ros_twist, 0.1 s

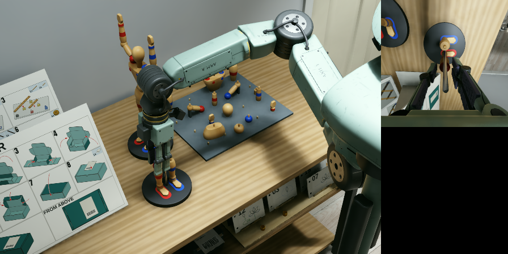R 629 280 120, -1 9 -100, -100 -5 1, 34. Base. Camera -206 700 1058, 63 -40 -66, -57 -82 -5

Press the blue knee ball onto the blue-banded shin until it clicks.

twist: {linear: {x: 0.000, y: 0.000, z: 0.000}, angular: {x: 0.00, y: 0.00, z: 0.00}}
gripper: {position: 0.037}
cmd_vel: {linear: {x: 0.000, y: 0.000}, angular: {z: 0.00}}
